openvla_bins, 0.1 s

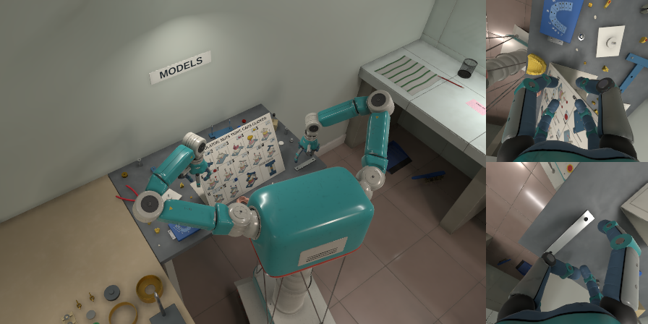R 306 -33 1880, -1 65 76, -56 -63 54, 10, tips 0 16 98, 64 0 123, 0 39 123, -64 0 123. L -184 70 1603, -2 64 77, -99 9 -10, 40, tips 0 27 123, 27 0 123, 0 -27 123, -27 0 123. Base. Camera 1474, 2 -64 -77

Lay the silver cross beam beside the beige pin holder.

129 134 132 128 128 128 4 128 128 128 129 128 128 128 128 128 127 128 128 128 128 128 128 128 128 82 128 128 128 128 128 128 128 128 128 128 128 128 128 128 128
